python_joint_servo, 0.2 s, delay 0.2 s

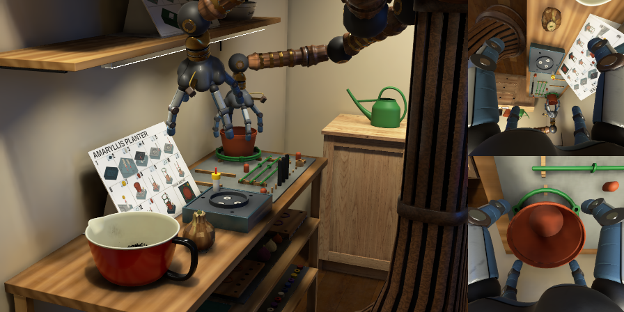R joints 40 65 -89 78 65 -85 -14, 765 -245 125, 0 0 -100, 61 79 0, 175, tips 0 -98 179, 97 0 179, 0 97 179, -98 0 179. L joints 107 119 -111 119 136 -54 -130, 405 560 399, 13 -37 -92, 46 85 -28, 195, tips 0 110 179, 110 0 179, 0 -110 179, -110 0 179. Torso joints 495. Base. Camera -483 1939 775, 48 -83 -29, -86 -50 0
right.servo_j([0.701, 1.126, -1.558, 1.354, 1.129, -1.490, -0.250])
right.gripper.move(0.175)
right.move_thumb(0.000, -0.098, 0.179)
right.move_index(0.097, 0.000, 0.179)
right.move_middle(0.000, 0.097, 0.179)
right.move_ring(-0.098, 0.000, 0.179)
left.servo_j([1.871, 2.081, -1.931, 2.078, 2.370, -0.945, -2.263])
left.gripper.move(0.195)
left.move_thumb(0.000, 0.110, 0.179)
left.move_index(0.110, 0.000, 0.179)
left.move_middle(0.000, -0.110, 0.179)
left.move_ring(-0.110, 0.000, 0.179)
torso.move(0.495)
base.move(0.000, 0.000, 0.000)

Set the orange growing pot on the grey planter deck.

right.servo_j([0.701, 1.124, -1.558, 1.356, 1.126, -1.488, -0.249])
right.gripper.move(0.163)
right.move_thumb(0.000, -0.091, 0.179)
right.move_index(0.091, 0.000, 0.179)
right.move_middle(0.000, 0.091, 0.179)
right.move_ring(-0.092, 0.000, 0.179)
left.move_thumb(0.000, 0.109, 0.179)
left.move_middle(0.000, -0.109, 0.179)
